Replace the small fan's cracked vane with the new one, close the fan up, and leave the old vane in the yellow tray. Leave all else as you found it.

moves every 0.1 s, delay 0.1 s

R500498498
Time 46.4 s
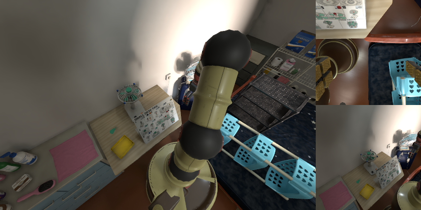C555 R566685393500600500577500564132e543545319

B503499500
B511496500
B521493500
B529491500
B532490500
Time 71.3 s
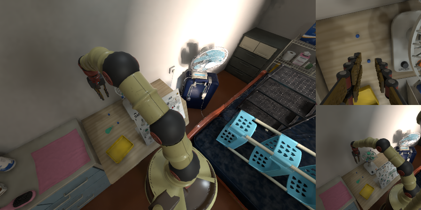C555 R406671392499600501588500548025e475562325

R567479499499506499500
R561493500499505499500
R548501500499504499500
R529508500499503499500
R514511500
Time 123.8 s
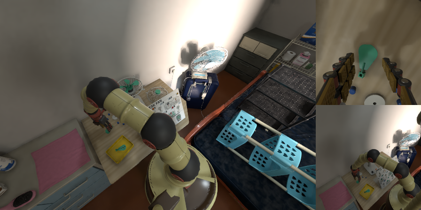C555 R398730355500600500406500534054e457580318

hold
hold
R502507499
R502515499
R502520498
R500516499500500500483
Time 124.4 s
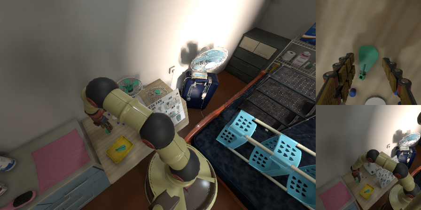C555 R398733354500600500406500534054e455582319

R501511499
R501505500
R501500500501500501500
R502500500
hold
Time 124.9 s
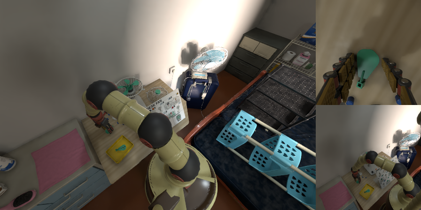C555 R398738354500600500406500534053e453585320

hold
hold
hold
R501490500500504500494
R501479500499511500500
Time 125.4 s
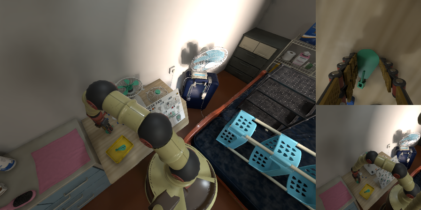C555 R397738354500600500406500534042e453585320

R501464500498525499500
R503456500497538499500
R503451500496546499500
R504451501495547499500
R504452503495547499500
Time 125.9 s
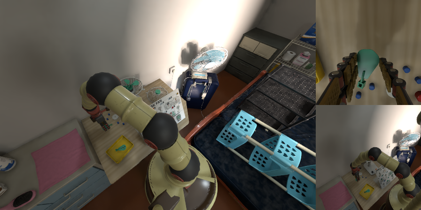C555 R398720354500600496439503579042e459575318

R505453505495547500500
R508453506495548501500
R510453508495547502500
R512454510496547503500
R514457512497547503500
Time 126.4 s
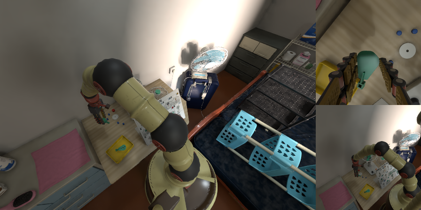C555 R401696358491599491518510598042e471561316

R516459516497547503500
R518460518498547503500
R521463521499547504500
R524466523500547504500
R528471526500547504500
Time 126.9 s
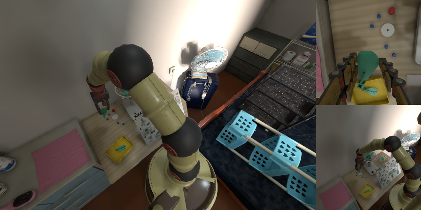C555 R409677367480598500584517552042e486548310

R529474528501547503500
R530478529501547503500
R531481531502547503500
R533485532503548502500
R534488533504548501500
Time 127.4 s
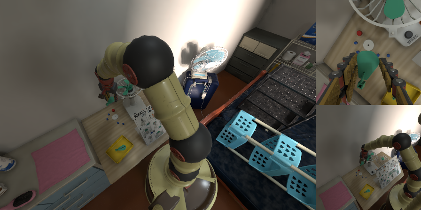C555 R423666381481596519594523474042e498541305

R534491533505548501500
R535494533505547500500
R535496533505547500500
R535498533505547499500
R535501533505548498500
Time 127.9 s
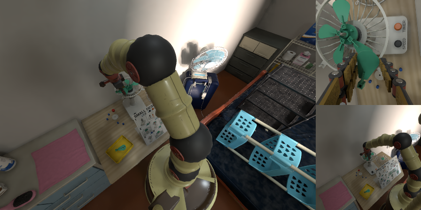C555 R440663398502594533543529415042e499542307

R534504531505547497500
R530510526504542497500
R523515519503535497500
R513519510502521498500
R505518504501508499500
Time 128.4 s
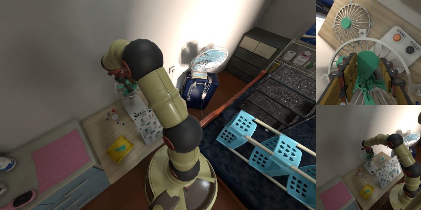C555 R454668411528592527478533408042e492550319

R502511499
R501503498
hold
hold
hold
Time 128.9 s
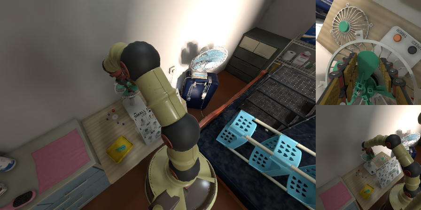C555 R455672411529592527475534409042e490553322

hold
R501499500
R501499500
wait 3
R503499499500498502500
R505500499500497503500
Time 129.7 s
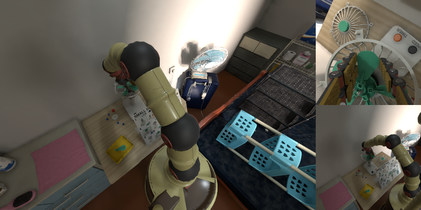C555 R454673411529592527476534409042e490553322

R506501499500497503500
R504502499500498502500
R502502500
R501501500
R501501500
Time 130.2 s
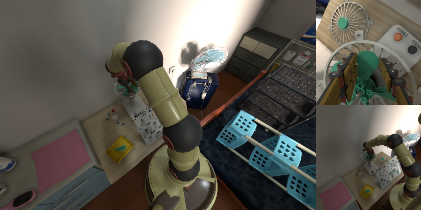C555 R455674411525593528478533408042e492552321

R501501499
R502501499
R502501500
R502501500
R502501499
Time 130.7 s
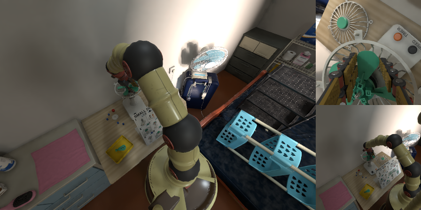C555 R456675411525593528478533408042e492552321

R502502499
R501503499
R502504499
R502503500
R502502500
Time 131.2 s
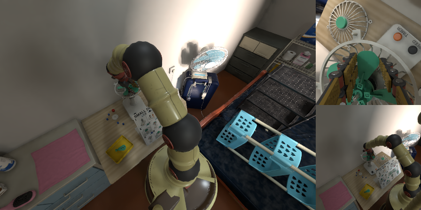C555 R456677411525593528478533408042e492553322

hold
hold
hold
R501500499499500500511
hold
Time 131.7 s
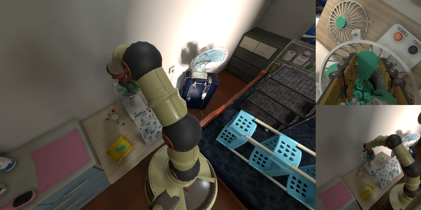C555 R456677411525593528478533408042e492553322

hold
hold
hold
hold
hold
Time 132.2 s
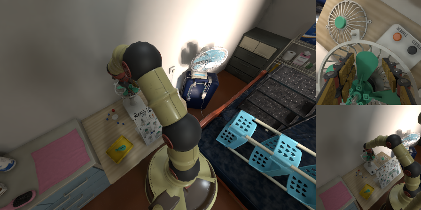C555 R456678411525593527478533408054e492553323

hold
R501494500500500500517
R502484499
R498475498500496500500
R490471494499488501500
R476477487497478502500
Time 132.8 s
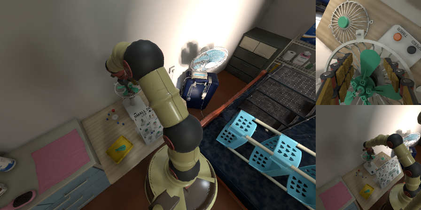C555 R455671411524593528482532407064e493551320

R458487478495468503500
R444495472494461502500
R437498469493457502500
R436503468492456501500
R437512468492455500500
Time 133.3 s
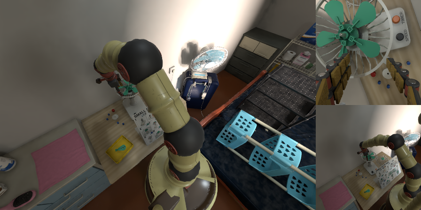C555 R430667399503596527539524411071e492547314

R443526472492455500500
R454543477492455499500
R469557484493455498500
R483567490494455497500
R494570495494455496500
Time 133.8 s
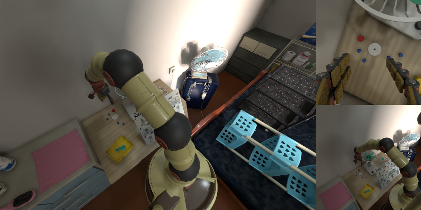C555 R406686387492599512592512464071e479556319

R500571498495455495500
R502570499497456495500
R502566499498459495500
R502555499499467496500
R502539500500479497500
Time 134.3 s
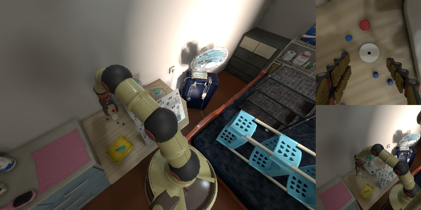C555 R406721386498600500593502537071e466578332

R503522500501489499500
R502508500
hold
hold
R501507499
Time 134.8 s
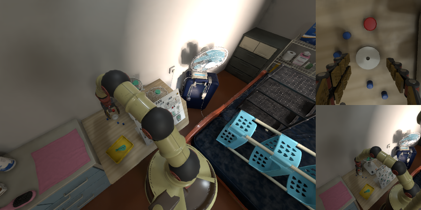C555 R406730386500600500586500550071e462586335

R501515499
R501519499
R501516500500500500472
R501510500
R502505499
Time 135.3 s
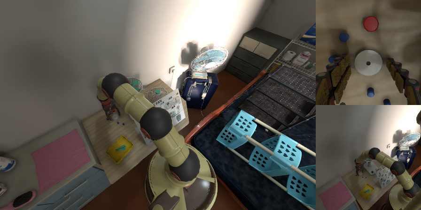C555 R406738386501600500587500550071e460591336

hold
hold
hold
hold
hold
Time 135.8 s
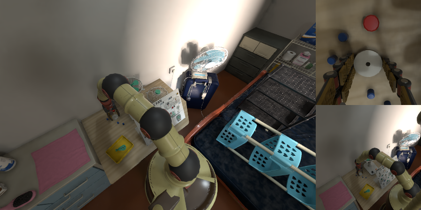C555 R406738386500600500587500550054e460592337

hold
R501489500
R501475500
R501455500
R502441499
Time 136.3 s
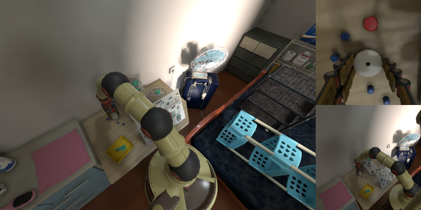C555 R406733386500600500587500550053e461589335

R502430499
R502426500
R502424501
R504425503
R509426508
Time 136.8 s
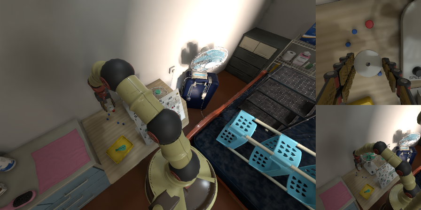C555 R406698386500600501587500550053e470569328

R516429513
R526435523
R535444532
R544460541
R550475546
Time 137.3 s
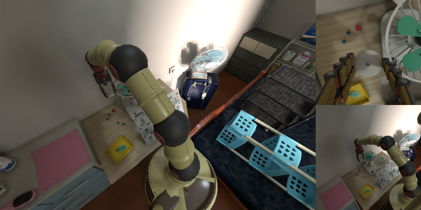C555 R417666397499600500587500550053e482556324

R552488549
R550495547
R542501539
R531504528
R517509514
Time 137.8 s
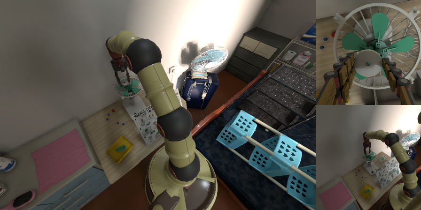C555 R439663419500600499587501550053e491557333

R507513504
R501509499
hold
hold
hold
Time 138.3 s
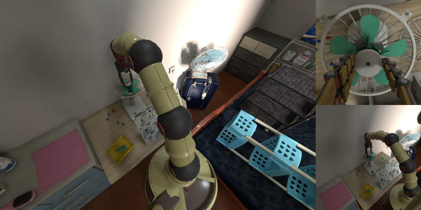C555 R442667421500600500587500550053e493559336

hold
hold
hold
R500498498
hold
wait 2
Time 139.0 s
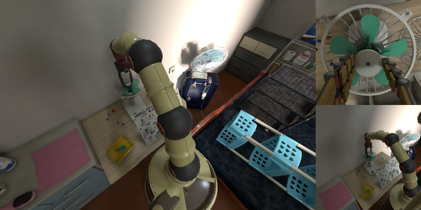C555 R442667421500600500587500550053e492558336

hold
R502500500
R502502500
R502504500
R501503499
R501503499
